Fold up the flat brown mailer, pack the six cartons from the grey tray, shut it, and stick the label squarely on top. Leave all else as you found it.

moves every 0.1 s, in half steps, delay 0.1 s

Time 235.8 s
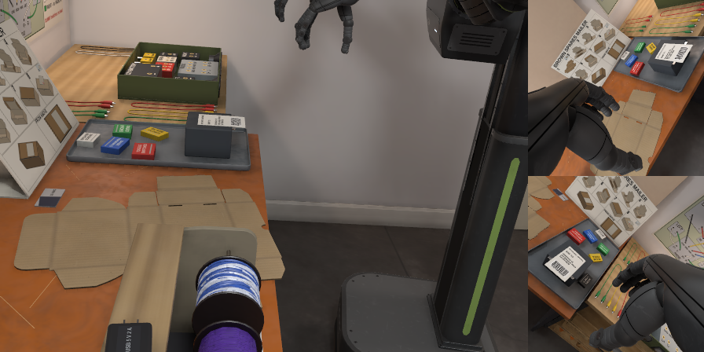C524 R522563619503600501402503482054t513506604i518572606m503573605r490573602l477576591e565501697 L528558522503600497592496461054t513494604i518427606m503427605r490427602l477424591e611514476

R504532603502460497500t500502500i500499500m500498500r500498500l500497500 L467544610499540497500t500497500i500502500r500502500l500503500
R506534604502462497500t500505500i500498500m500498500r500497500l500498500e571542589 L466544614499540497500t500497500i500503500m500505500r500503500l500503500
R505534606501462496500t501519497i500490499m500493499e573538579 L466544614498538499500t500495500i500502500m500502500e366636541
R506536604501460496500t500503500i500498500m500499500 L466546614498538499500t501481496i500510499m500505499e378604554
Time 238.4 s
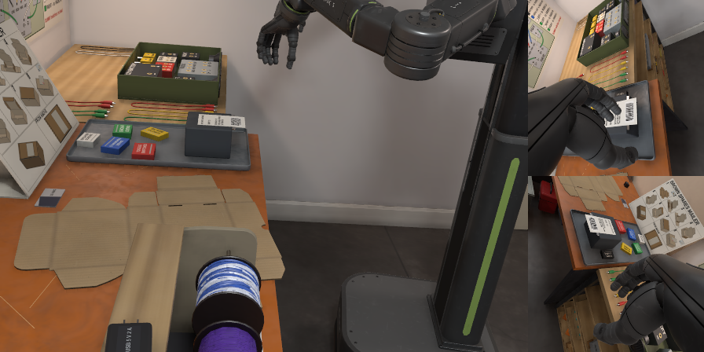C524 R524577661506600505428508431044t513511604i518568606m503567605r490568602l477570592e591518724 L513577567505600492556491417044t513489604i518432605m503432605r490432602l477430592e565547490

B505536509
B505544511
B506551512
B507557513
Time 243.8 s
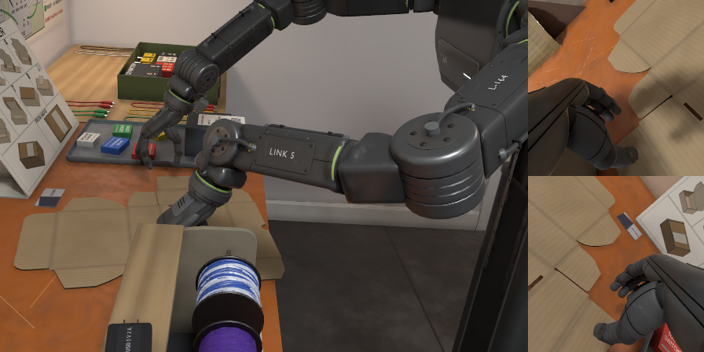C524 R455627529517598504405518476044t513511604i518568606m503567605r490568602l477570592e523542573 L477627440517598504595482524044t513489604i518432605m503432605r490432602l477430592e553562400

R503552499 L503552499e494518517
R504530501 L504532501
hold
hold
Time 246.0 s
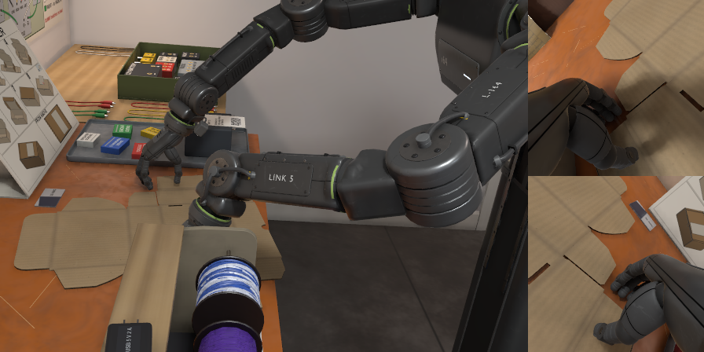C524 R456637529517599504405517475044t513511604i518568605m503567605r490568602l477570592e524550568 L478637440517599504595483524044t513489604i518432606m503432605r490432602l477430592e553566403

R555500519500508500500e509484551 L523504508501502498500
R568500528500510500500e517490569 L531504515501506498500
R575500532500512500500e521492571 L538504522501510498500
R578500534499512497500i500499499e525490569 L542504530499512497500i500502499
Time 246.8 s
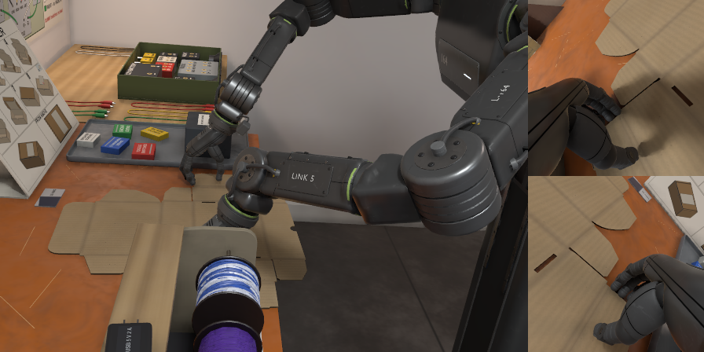C524 R479637538517599502402517487044t513511604i518568605m503567605r490568602l477570592e530545588 L489637447517599502597483514044t513489604i517433605m503432605r490432602l477430592e557566399

R565500528500510500500 L541502529501514498500
R554500523498508499500 L534502525501512498500
R545500520499508497500 L527502520501510498500
R530500512 L519502515
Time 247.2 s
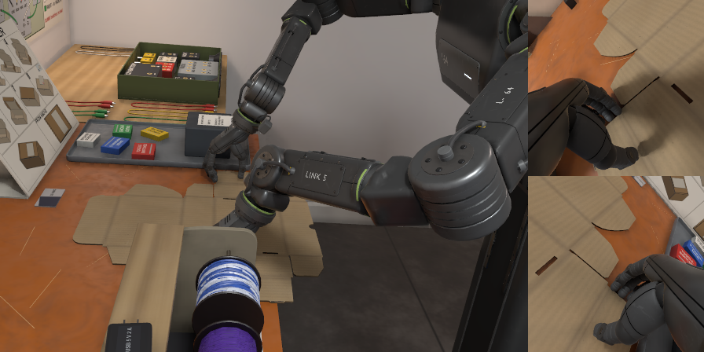C524 R490637543517599501402517494044t513511604i518567605m503567605r490568602l477570592e536546599 L496637452517599501598483506044t513489604i518433605m503432605r490432602l477430592e559567398

Lm500501500
hold
Li500500501
hold
R500496500 L505498503t500503501i500496501m500497501r500497500l500497500
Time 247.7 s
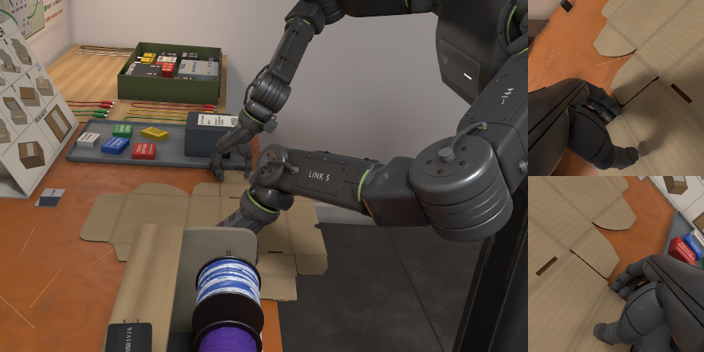C524 R492637544518598501402518495044t513511604i518568605m503568605r490568602l477570592e537546600 L496637453517599501598483505044t513489604i517433605m503433605r490432602l477430592e559567398

R494472498e494480498 L505476515499504502500t500508500i500489500m500490500r500492500l500492499
R481446500e495464504 L508454532499508504500t500509500i501486500m500488500r500491500l500492498
R458428502500498500500e491456499 L521452571502518511500i501488499m500493500
R436426503500496500500e484456487 L538468611503528517500i502493499m500497500
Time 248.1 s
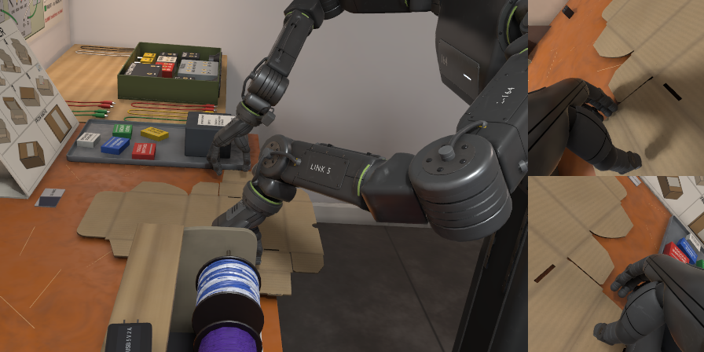C524 R489630544518598501402518495044t513511604i518567605m503567605r490568602l477570592e536541600 L498631458514599501599486501064t513497604i517420606m503421605r489423602l477423591e558567398

R421430504500494500500e478456476 L547488629502534518500i501501500m500501500
R416434500500494500500 L549496630502534518500i500504500
R415438499499494502500 L548502624502532518500i500505500e478536555
R415438499499494502500 L545510613503530517500e483534556
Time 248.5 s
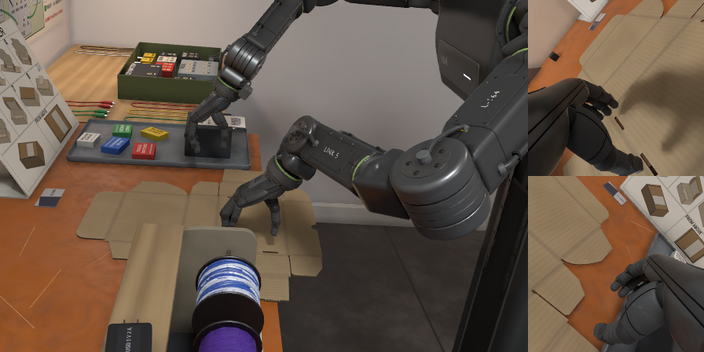C524 R476619544518598501402518492044t513511604i518567605m503567605r490568602l477570592e534535597 L504630478504600500598496482065t513499604i518421605m503422605r489422602l477424591e556571404

R416440500 L535526582503522514500i500501500e492532545
R416438500502494501500 L522540547e502528530
R418440501 L511542517
R422442499501494503500 L504534505502502501500
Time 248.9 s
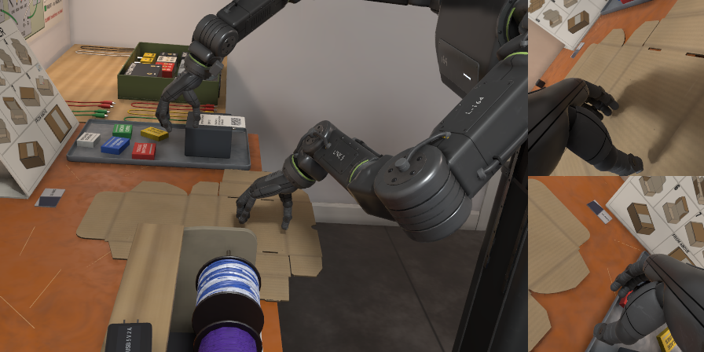C524 R458608544518598502402518488044t513511604i518567605m503567605r490568602l477570592e529531589 L509636492497600501596503471064t513499604i517423605m503422606r489422602l477424591e554578413

R448460499 L503520499
R477480499
R496494499
hold
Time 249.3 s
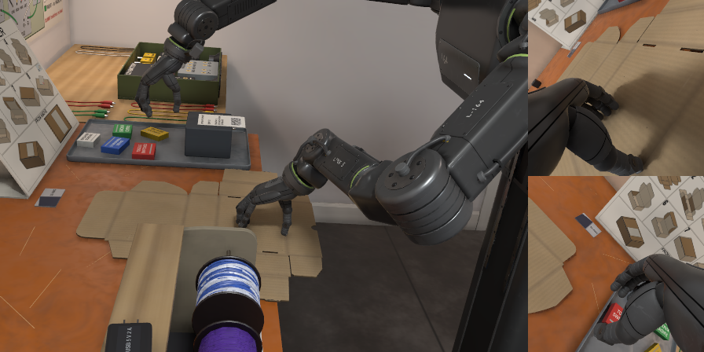C524 R452603544517598502402517486044t513511604i518567605m503567605r490568602l477570592e527531586 L509638492497600501595503470064t512499604i517423605m503422605r489422602l477424591e555578413

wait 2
L504506498501500510500m501500500
L506506499500500519500
L508506498499500528500
L510506499498500529500t500499501
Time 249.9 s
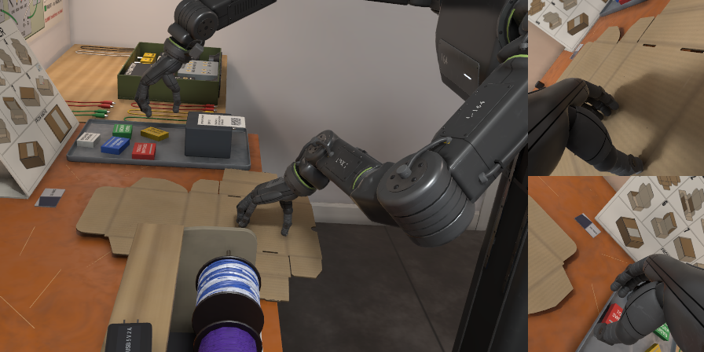C524 R452603544517599502402517487044t513511604i518567605m503567605r490568602l477570592e527531586 L509637492490600501595510470064t512500604i517423605m503423605r489422602l477424591e557580413

L508506498498500529500m501500501
L508506498499500528500
L508506498500500529500t501499500
L508506498500500529500e519516503
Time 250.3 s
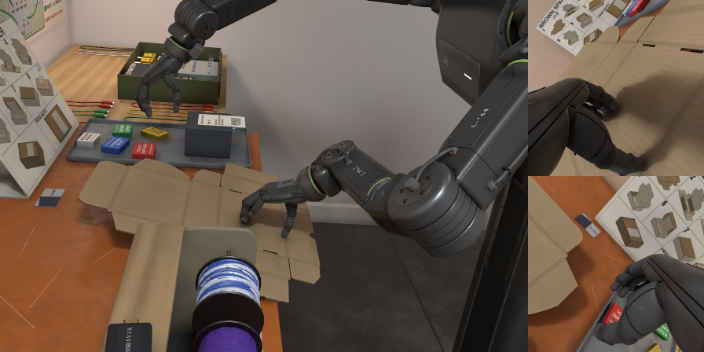C524 R452603544517599502402517487044t513511604i518567605m503567605r490568602l477570592e527531586 L510637492475597500592524470064t512499605i517423605m504422605r490422602l477424591e560583413

L508508498498500529500t501498500i500502500m500501500
L506506499499500528500t501492501i500505501m500503500
L503506499500500519500t501490501i500505501m500504500
L501506498t501493500i500502500m500503500
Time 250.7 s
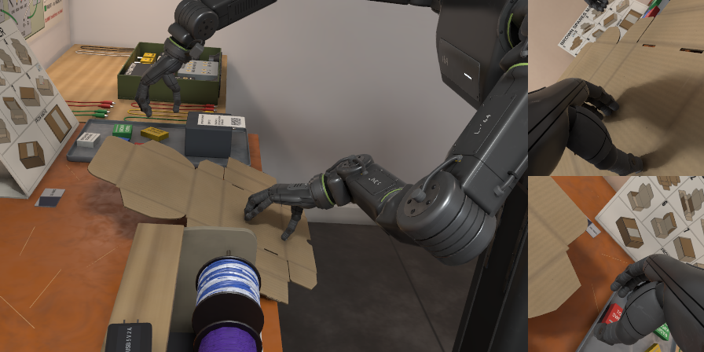C524 R452603544517599502402517487044t513511604i518567605m503567605r490568602l477570592e527531586 L511637492457590499586540470061t512498605i517426606m504422605r490422602l477424591e564586413

Lt501495500
Lt501497500i500498500m500501500
Lt501498500
R502500494 Lt501499500i500498500m499500500
R501506458 Lt501500500i500498500
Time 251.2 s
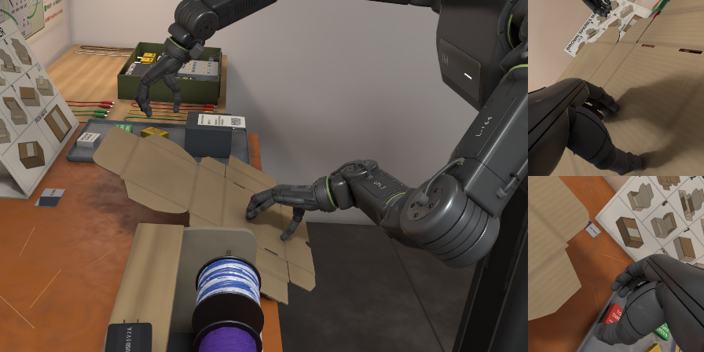C524 R452603544517599502402517487044t513511604i518567605m503567605r490568602l477570592e527531585 L511637492456590499585542470060t512497605i517425606m504423605r489422602l477423591e564586413

R501514422
R502530413
R504546431 Lt501500500m500499500
R508554458500500500500e489526459
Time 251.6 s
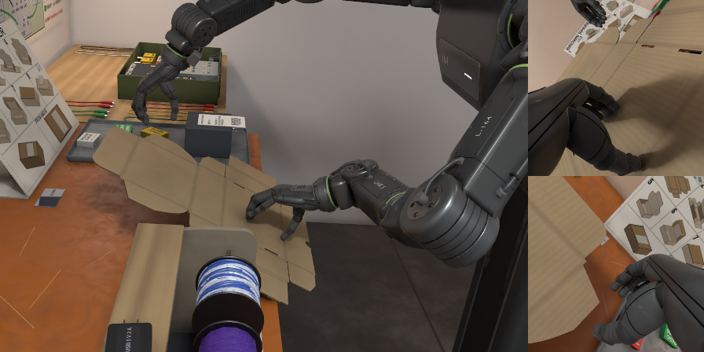C524 R452606532517599502402517487044t513511604i518567605m503567605r490568602l477570592e524534577 L511637492456590499585542470061t511497604i517424606m503423605r489422602l477423591e564586413

R513554477 Lt501501500
R520538491
R525520498
R522506500
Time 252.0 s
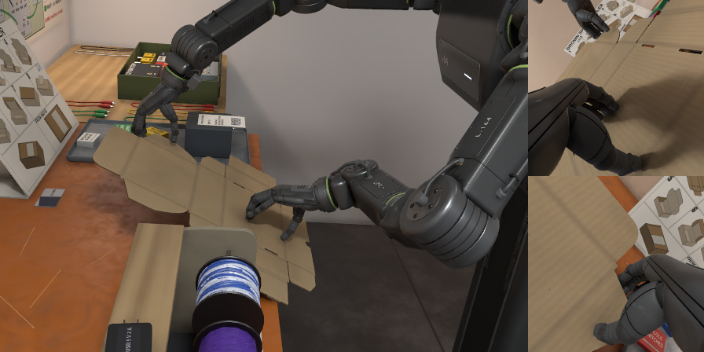C524 R454615528517598502402517487044t513511604i518567605m503567605r490568602l477570592e523537575 L511637492456590499585542470061t512497604i517424606m503423605r489422602l477423591e564587413

hold
hold
hold
R504498501 L495506497499498490500
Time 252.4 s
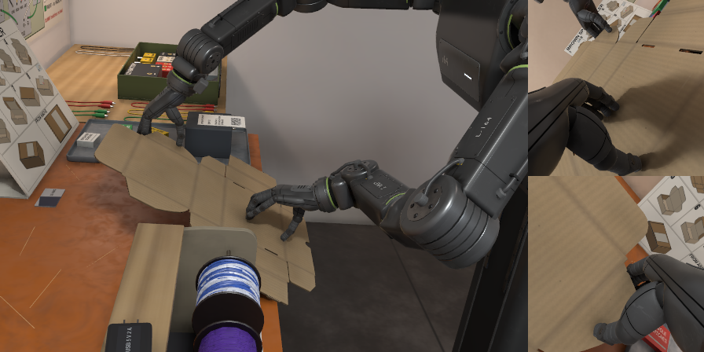C524 R456615528517599502402517487044t513511604i518568605m503567605r490568602l477570592e523536575 L511637492455589499585542470061t512497604i517424606m503423605r489422602l477423591e564587413

L491506496500498478500
R507496500 L491506496501500469500
R507498500 L489506495501500465500
R507498500 L489508495501500465500e471476498
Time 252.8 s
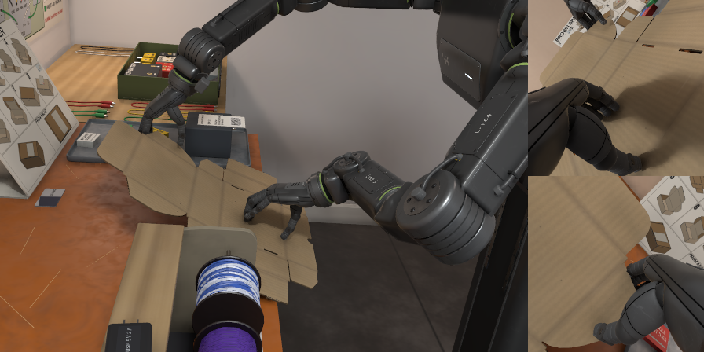C524 R457615528517599502402517487044t513511604i518568605m503567605r490568602l477570592e524536576 L511637492469595500591529470061t512497604i517424606m503423605r489422602l477423591e562584413

R507496500 L491508496501498465500e468476501
R507496500i500498500 L491508496500498467500
R507494500 L492508497500498467500
R507494500 L493508496499500468500
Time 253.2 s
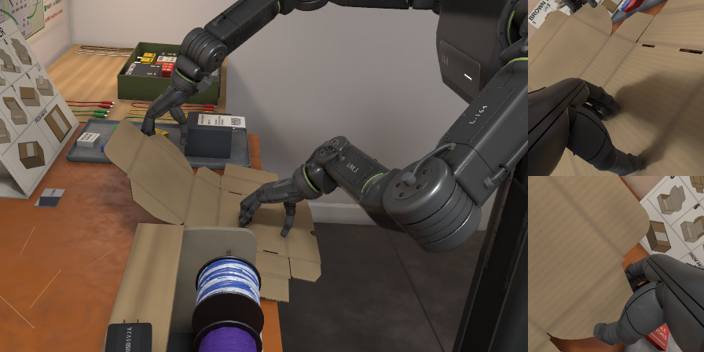C524 R458614528517598502402517487044t513511604i518568605m503567605r490568602l477570592e524535577 L510637492488599501595511470061t512498604i518424606m503424604r489422602l477423591e557580413

R507494500 L495508497496500469500
R507494500 L497508498494500472500
R512492500 L497506498492498476500
R525480502499492502500i500498500 L499508497495498482500t500501500i500498500
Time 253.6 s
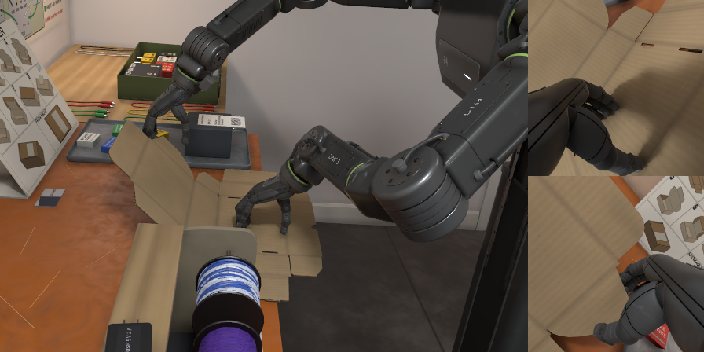C524 R459613528517599502402517487044t513511604i517568605m503567605r490568602l477570592e524534578 L509637492504600499595496470062t512498604i518424606m503423605r489422602l477423591e553577414

R537468505499484504500
R551460507498474506500 Lm501499501
R558458509497468508500i501496500e529462562 Li500497499m501498501
R564460511496462509500
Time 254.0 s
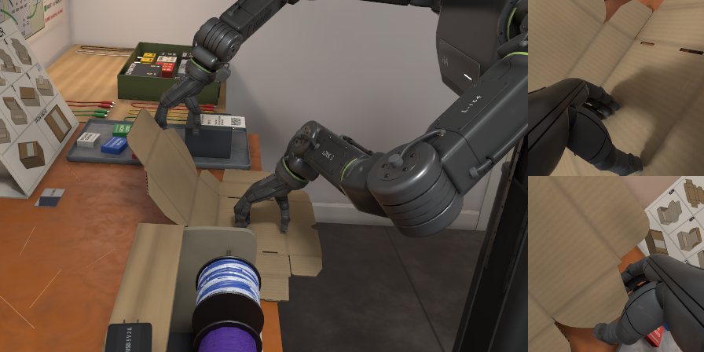C524 R465608529514599503404514476044t513511604i517569605m503567605r490568602l477570592e526531584 L509637492507600499595493470062t512499604i518424606m503424605r489422602l477423591e552577415

R569466512496460509500
R569472512496460509500 Li500496500
R569476512495462508500 Lm500497502
R567482510495462508500 Li499496500
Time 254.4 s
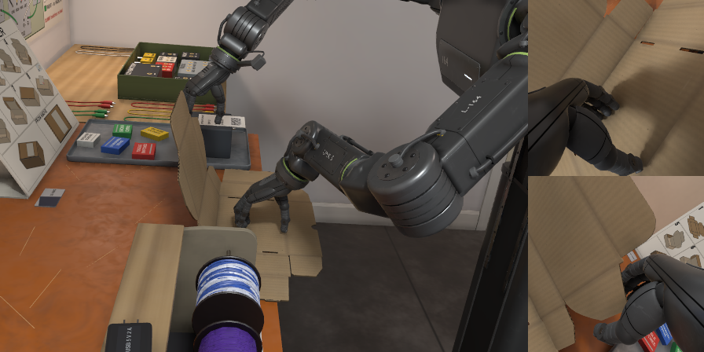C524 R477602531506600503412507454044t513511604i518567605m503567605r490568602l477570592e533526596 L509637492507600498595493470062t512499604i518424605m504423604r489422602l477423591e552577415

R566486512493462507500
R564492511494460506500i499497500e540490545
R564498511494460506500
R562502507494462506500 Li500499500m500496502
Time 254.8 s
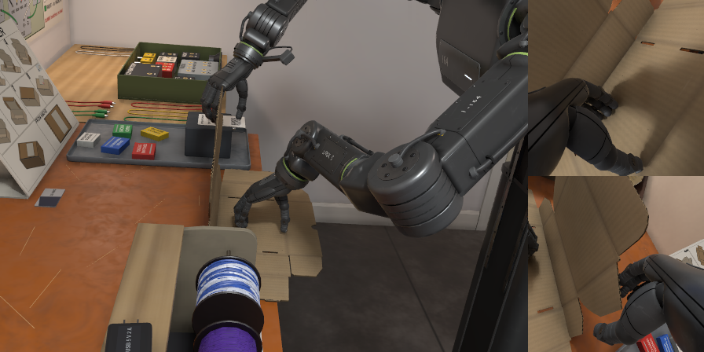C524 R490600534499600500427499431044t513511604i518567605m503567605r490568602l477570592e542524608 L509637492507600498595493471064t512499604i517421605m503424605r489422602l477423591e552577415

R555506507495466504500e533514534
R537504505496478502500e524518523 Li500501500m500495502
Li500502500
Ri500498500
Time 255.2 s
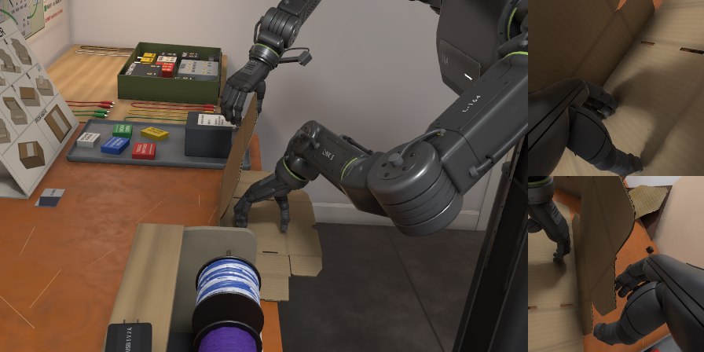C524 R497600535497600497439496421043t513511604i517567605m503567605r490568602l477570592e547527613 L509637492506600498595493471064t512499604i517421605m503424605r489422602l477423591e552577415

hold
R501500498i501499500 Lm500494502
R497500498501504498500
R466498494503522495500
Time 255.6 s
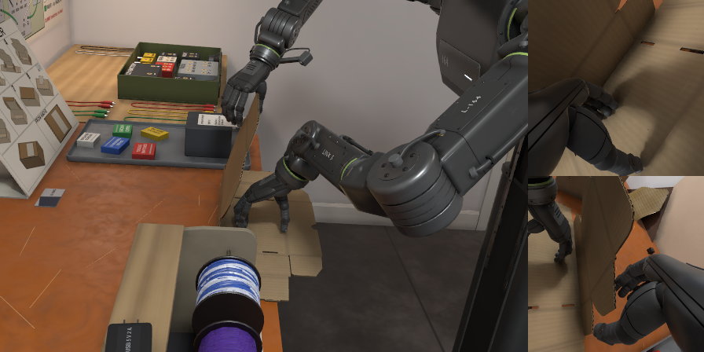C524 R497600535497600497439496421043t513511604i517567605m503567605r490568602l477570592e547527613 L509637492506600498595493471063t512499604i517422605m504424605r489422602l477423591e552577415

R429498487507542493500 Lm500493502
R404502483509558489500
R396512480510564488500i500500501e432502422
R394524479509564487500i500501500
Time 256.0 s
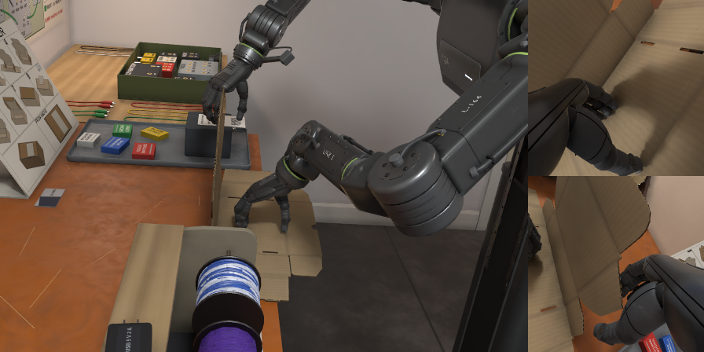C524 R485601533503600501421503439043t513511604i518566605m503567605r490568602l477570592e541527607 L509637492506600498595493471063t512499604i517422605m503423605r489422602l477423591e552577415

R396534480509562487500 Lm500492502
R401546480507560486500
R411552483506556487500
R439540487503540492500 Lm499492501
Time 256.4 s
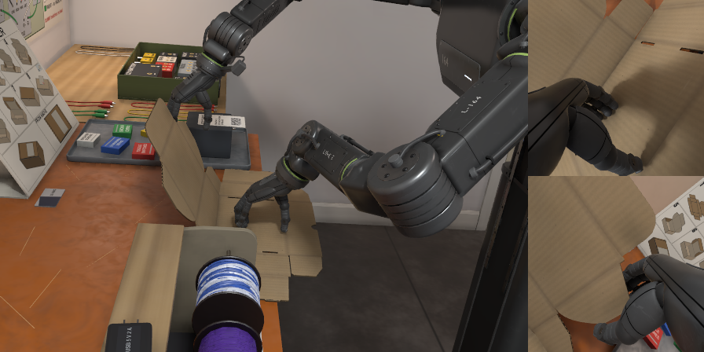C524 R465608530515599503404516477044t513511604i518567605m503567605r490568602l477570592e527532586 L509637492506600498595493471063t512499604i517422605m504423605r489422602l477423591e552577415

hold
R492506497502506501500 Lm499491501
hold
R500500500
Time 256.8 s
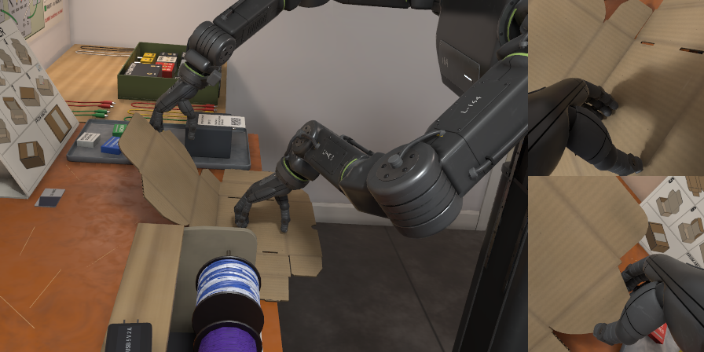C524 R462611529517598502403517485044t513511604i518568605m503567605r490568602l477570592e525534582 L509637492506600498595493471064t512499604i517422605m503423605r489422602l477423591e552577415

R499500502t500497500i500503500m500503500r500503500l500502500 L502510497t500497500i501504500m500499501r500503500l500503501
R496500517t500492500i500508500m500509500r500508500l500507499 L502498497t500492500i501509500m500508501r500508500l500508501
R496500536t500487500i500513500m500514500r500513500l500511497 L501486496499504494500t500488500i500513500m500512500r500512500l500512501
R497498546t500484500i500514500m500516500r500513500l500513495e510494525 L498478492497514493500t500488500i500513500r500512500l500509499e488472490
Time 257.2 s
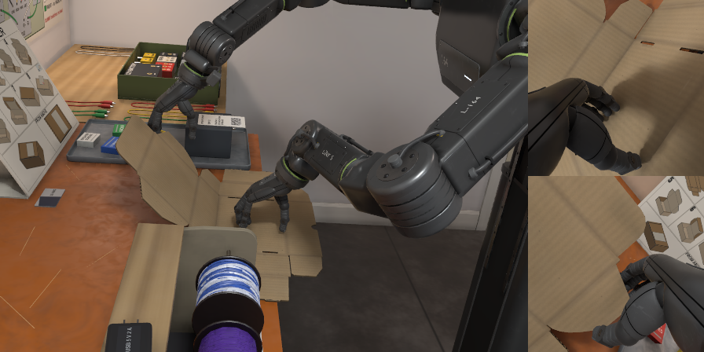C524 R461612531517598503403517485060t513504605i518576606m503576605r489576603l477577591e526535583 L509636492508600498595492470049t512492605i518431605m503429606r490430602l477432593e552577415

R500498548t500486499i500511500m500514500r500512500l500511495e510494525 L496474488496524495500t500491500i500505500m500507500r500505500e485464483
R504498545i500508499l500506497 L494480484496536495500t500497500i500504500m500505500r500504500l499499499e484460480
R507502540498498499500r500505500l500503499 L490488482496542495500t500497500m500504500l499500500e484460480
R512504536495496497500 L489492481495546492500t501492498i500506499l500501500e485460483
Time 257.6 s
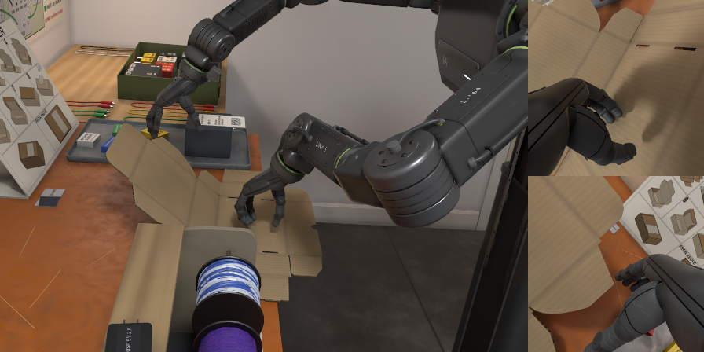C524 R461611539517599502403517485081t513490604i518588605m503589605r489588603l477587586e528534587 L508633490510599494589489456034t512484605i518438605m503437605r490437602l477436592e550572412

R518506531493496496500 L489494481495548492500t500499500i500501500r500501500e484462487
R525508528492496495500 L490494479495548492500t501492498i500504499m500503499e483462489
R532510524490494493500 L490494479494550494500t500503501i500498501m500501500
R537512520488492492500 L490494479496548495500
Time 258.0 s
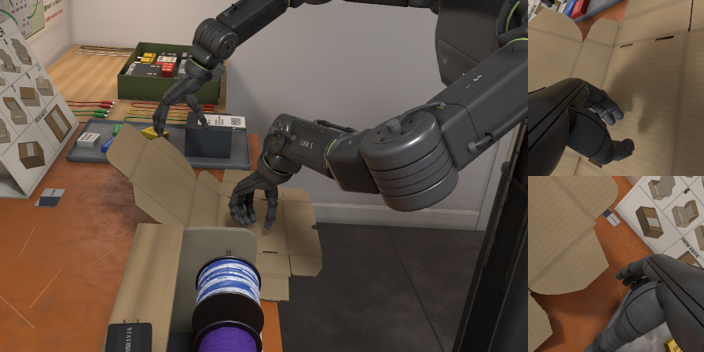C524 R465613544520598498404519481081t513490603i518589604m503590605r489590603l477586587e532534594 L506632486511598487569483429025t513478603i518441605m503440605r490438602l477437592e546563409

R542514516487490491500 L490496482496546495500
R542514513487490491500 L493508486496536495500
R543514511487492491500 L495518490498524496500
R543514511487492491500 L499528494499514497500
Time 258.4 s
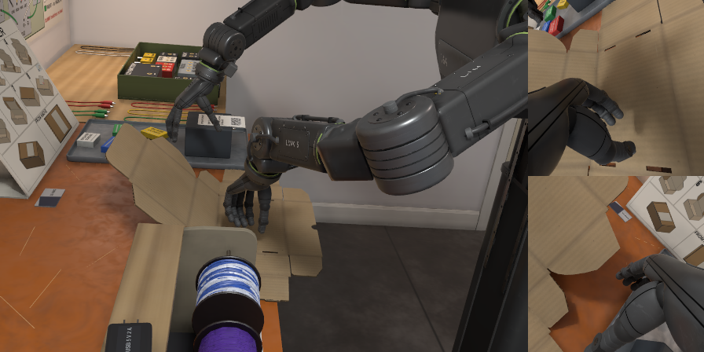C524 R472616547525596492406522474081t513490603i518589604m503590605r489590603l477586587e536536600 L504633483511598482550479416030t513482605i518439606m503439605r490438602l477437592e544560409

R543514511487492491500 L502528497
R542514513485490490500 L503526499
R540514512487492491500 L503520499
R526508508490494493500
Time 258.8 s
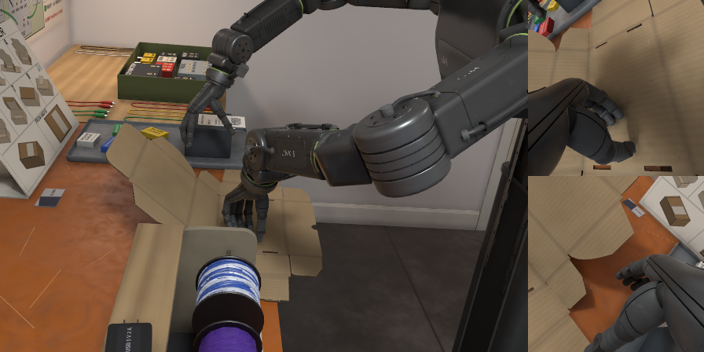C524 R478618549530594486409524468081t513490603i518589604m503590605r489590603l477586587e539538604 L504637483510598482547480414029t513482605i518441605m503440605r490438602l477437592e544561410

R513506502
R504500498 Li500496501m500498501
Li500495501m500497501
Li500494501
